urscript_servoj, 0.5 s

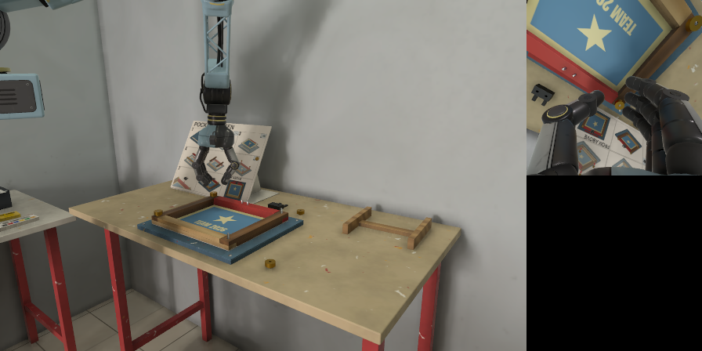R joints 15 64 41 108 116 -40 99, 633 177 121, -7 1 -100, -83 55 7, 34, tips 0 -29 176, 30 27 178, 0 28 179, -30 27 178. Torso joints 777. Camera 168 -948 433, 48 84 -25, 86 -50 -2
servoj([0.2685, 1.1151, 0.7144, 1.8763, 2.0329, -0.6941, 1.7234])
rq_move(198)
set_thumb([0.000, -0.029, 0.176])
set_index([0.030, 0.027, 0.178])
set_middle([0.000, 0.028, 0.179])
set_ring([-0.030, 0.027, 0.178])
set_torso([0.777])

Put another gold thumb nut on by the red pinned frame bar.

servoj([0.4510, 1.2092, 0.8983, 1.8831, 1.7632, -0.8043, 1.4356])
set_thumb([0.000, -0.030, 0.175])
set_middle([0.000, 0.028, 0.178])
